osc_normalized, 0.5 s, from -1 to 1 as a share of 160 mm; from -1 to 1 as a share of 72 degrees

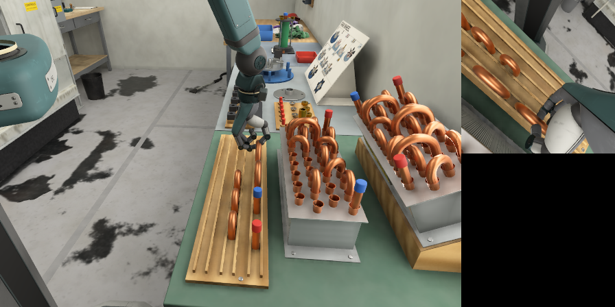R 589 4 47, 50 -33 -80, -67 44 -60, 1, tips 18 35 105, 19 58 107, 6 43 68. Base. Camera 194 -583 468, 39 75 -53, 89 -46 -1

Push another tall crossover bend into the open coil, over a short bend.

[-0.025, -0.199, 0.466, 0.000, 0.002, -0.160, 1.00, 0.000, 0.000, 0.000, 0.001, -0.006, -0.003, 0.000, 0.003, -0.019, 0.000, 0.000, 0.000]
